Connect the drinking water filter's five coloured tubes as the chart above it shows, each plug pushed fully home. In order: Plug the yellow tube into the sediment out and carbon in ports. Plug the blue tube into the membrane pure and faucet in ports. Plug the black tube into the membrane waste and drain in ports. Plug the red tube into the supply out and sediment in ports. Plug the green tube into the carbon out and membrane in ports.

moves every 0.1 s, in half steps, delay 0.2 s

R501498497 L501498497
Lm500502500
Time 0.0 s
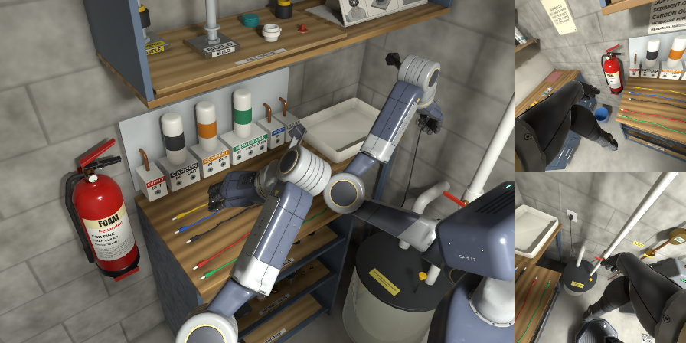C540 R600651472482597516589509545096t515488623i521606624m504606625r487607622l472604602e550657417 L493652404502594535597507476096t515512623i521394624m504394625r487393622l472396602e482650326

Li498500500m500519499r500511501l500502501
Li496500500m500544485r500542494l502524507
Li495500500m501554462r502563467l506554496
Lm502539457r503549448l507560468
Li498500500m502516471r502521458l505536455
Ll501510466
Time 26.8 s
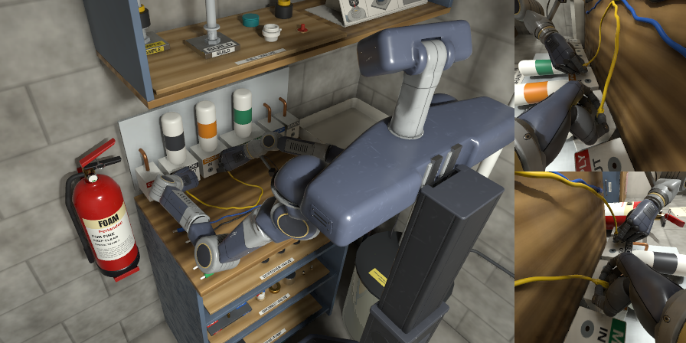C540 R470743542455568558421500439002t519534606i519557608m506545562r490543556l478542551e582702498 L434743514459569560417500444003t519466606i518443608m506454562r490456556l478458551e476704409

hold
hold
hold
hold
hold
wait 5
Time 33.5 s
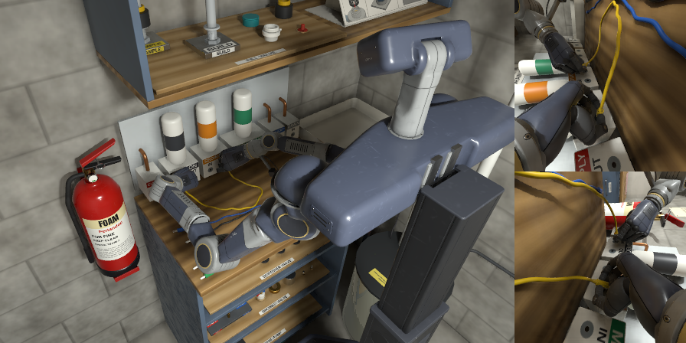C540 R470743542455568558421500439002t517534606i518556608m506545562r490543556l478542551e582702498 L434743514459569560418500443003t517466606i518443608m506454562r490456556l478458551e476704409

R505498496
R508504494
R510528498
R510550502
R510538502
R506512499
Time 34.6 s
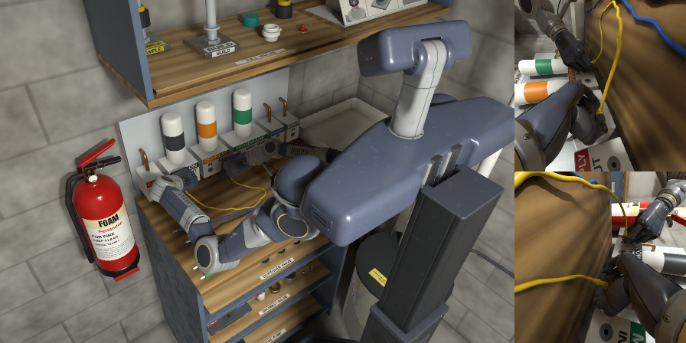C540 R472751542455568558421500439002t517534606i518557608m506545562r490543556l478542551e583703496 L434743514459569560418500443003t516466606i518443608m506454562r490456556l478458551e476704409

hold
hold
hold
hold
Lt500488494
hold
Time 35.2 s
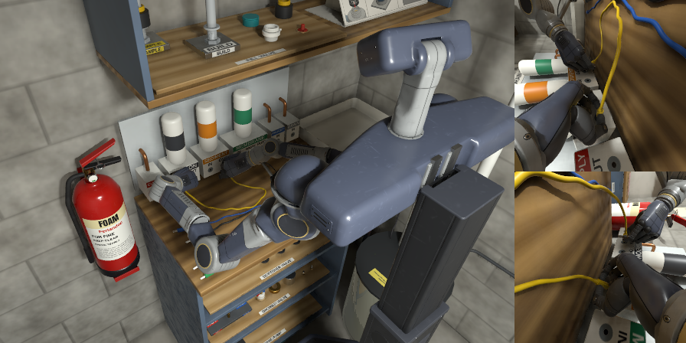C540 R472751542455568558421500439002t517534606i518557608m506545562r490543556l478542551e583703496 L434743514459569560418500443003t516466606i518443608m506454562r490456556l478458551e476704409

hold
hold
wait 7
R502496499
R502492499
hold
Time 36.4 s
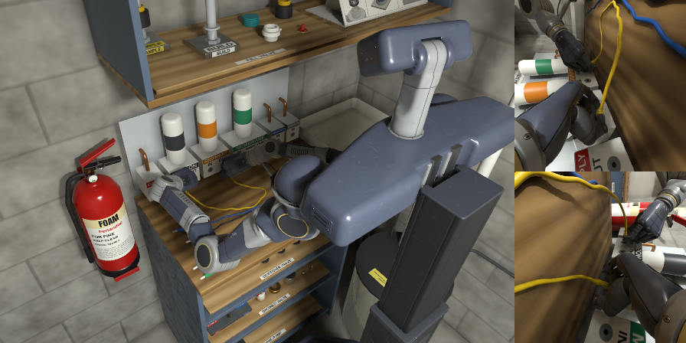C540 R472751542455568558421500439002t517534606i518557609m506545562r490543556l478542551e583703496 L434743514459569560417500444003t516466606i518443608m506454562r490456556l478458551e476704409

R503496501
R500498504
R498498505
R500494500
R504492494
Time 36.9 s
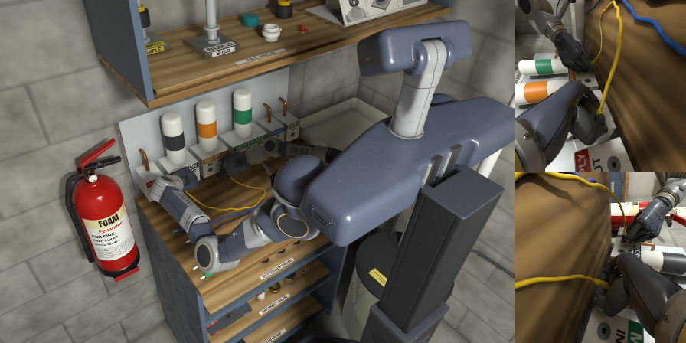C540 R471750543455568558421500439002t518534606i518557609m506545562r490543556l478542551e582702497 L434743514459569560417500443003t516466606i518443608m506454562r490456556l478458551e476704409

R504490494
R504488494t501506498i502493496
R504488494
R503486497t501507497i502491495
R501486497t500509496i501490494
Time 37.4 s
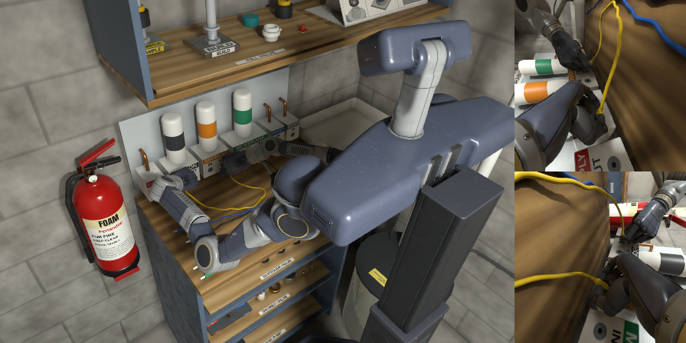C540 R472748541455568558421500439002t518534607i519556609m506545562r490543556l478542551e583703497 L434743514459569560417500443003t516466606i518443608m506454562r490456556l478458551e476704409

R499486498t500510495i501489493
R496484502t500512494i501488493
R495482504t500513493i502487492
R497482503
R497484503t501513493
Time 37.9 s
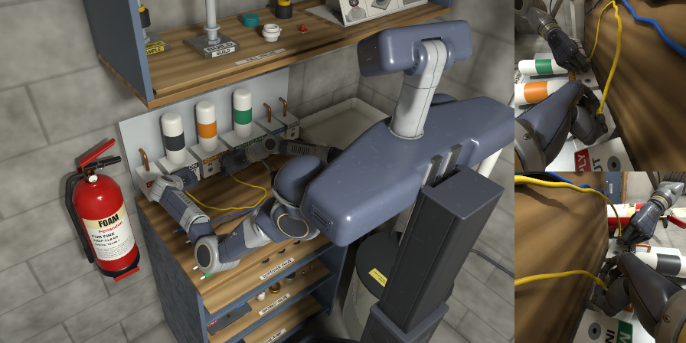C540 R471745540456568558421500439001t519534606i521554607m506545562r490543556l478542551e583703497 L434743514459569560418500443003t516466606i518443608m506454562r490456556l478458551e476704409

R496488506
R497496508
R499498507
R500498504
hold
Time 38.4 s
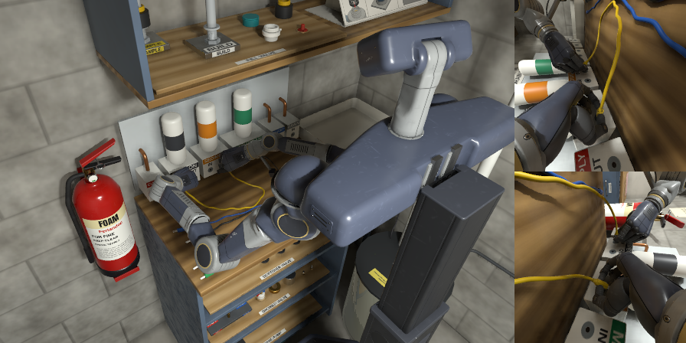C540 R470744542455568558421500439000t517535605i520554607m506545562r490543556l478542551e582702498 L434743514459569560417500444003t516466606i518443608m506454562r490456556l478458551e476704409

hold
Rt503510496i501491495 Lt501488494
Rt502508497i500492496
hold
Rt502506497i500493496
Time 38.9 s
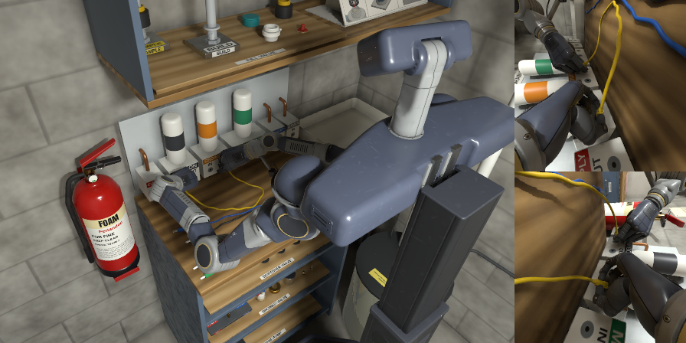C540 R470743542455568558421500439000t518535606i520555608m506545562r490543556l478542551e582702498 L434743514459569560417500444003t517466606i518443608m506454562r490456556l478458551e476704409

Rt502505498i501495497
R504498498
R505498496
R508508494
R509532496
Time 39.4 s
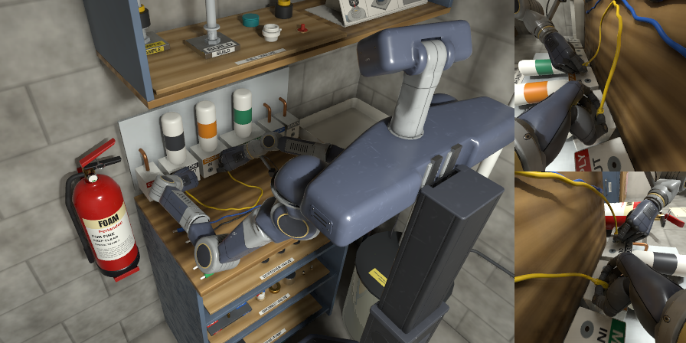C540 R470743542455568558421500439002t518534607i518556608m506545562r490543556l478542551e583702498 L434743514459569560417500444003t517466606i518443608m506454562r490456556l478458551e476704409

R506546499
R504530500
hold
hold
hold
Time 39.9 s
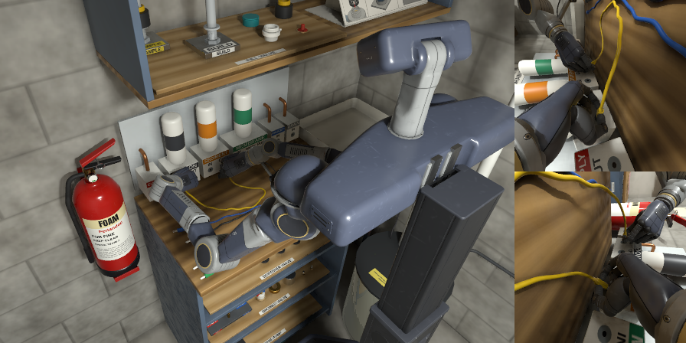C540 R471751542455568558421500439002t518534607i518556608m506545562r490543556l478542551e582703496 L434743514459569560417500444003t517466607i518443608m506454562r490456556l478458551e476704409

Rt501506497
hold
hold
hold
hold
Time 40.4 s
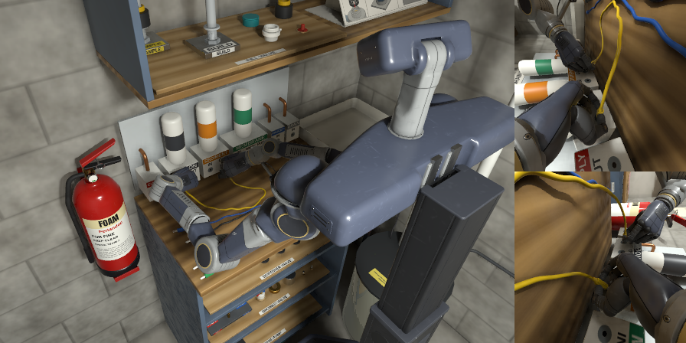C540 R471751542455568558421500439002t519534607i518556608m506545562r490543556l478542551e582703496 L434743514459569560417500444003t517466607i518443608m506454562r490456556l478458551e476704409

hold
hold
hold
hold
hold
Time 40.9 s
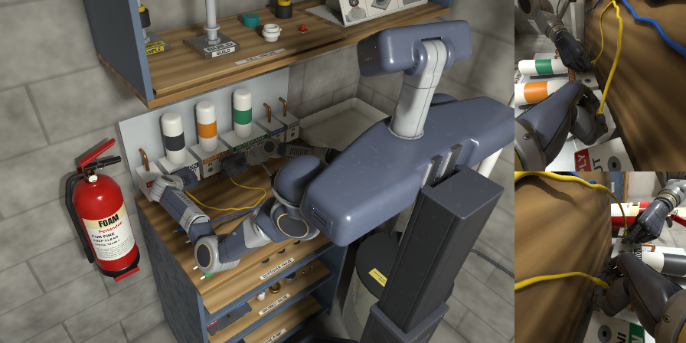C540 R471750542455568558421500439002t519534607i518556608m506545562r490543556l478542551e582703496 L434743514459569560417500444003t517466607i518443608m506454562r490456556l478458551e476704409

hold
hold
hold
hold
hold
hold
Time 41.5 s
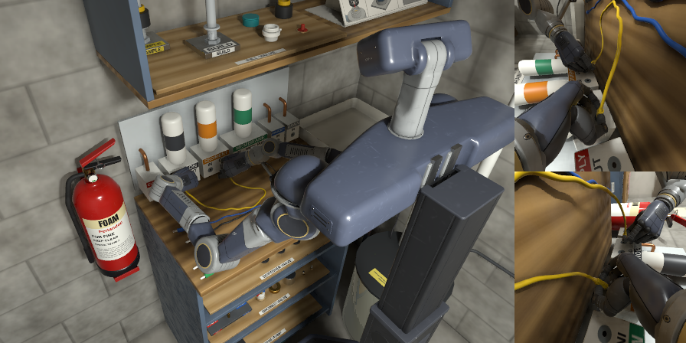C540 R471750542455568558421500439002t519534607i518556608m506545562r490543556l478542551e582703496 L434743514459569560417500444003t517466607i518443608m506454562r490456556l478458551e476704409

hold
hold
hold
hold
R501494497
